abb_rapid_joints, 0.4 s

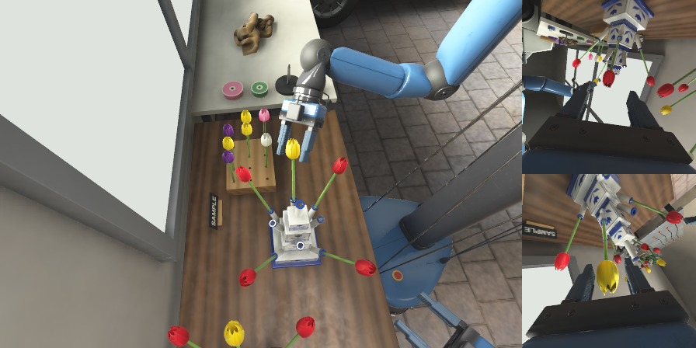R joints 19 -1 113 46 -90 -39, 508 -195 1083, 48 59 -64, -58 77 28, 54. L joints 38 -3 80 77 -104 -105, 406 204 994, 35 -92 -15, 93 36 -4, 67. Torso joints 840. Base. Camera 665 121 1618, -11 -48 -87, -94 33 -7
T_ROB_R: MoveAbsJ [19.2,-0.8,113.1,45.9,-90.2,-39.2], vmax, fine, tool0;
T_ROB_R: g_MoveTo 54.1;
T_ROB_L: MoveAbsJ [38.1,-3.4,79.5,77.1,-104.4,-104.6], vmax, fine, tool0;
T_ROB_L: g_MoveTo 67.5;
Set_torso [840.1];
Set_base [0.0,0.0,0.0];

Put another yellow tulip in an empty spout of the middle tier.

T_ROB_R: MoveAbsJ [21.9,1.2,116.7,47.2,-95.8,-36.8], vmax, fine, tool0;
Set_base [0.1,0.1,0.0];
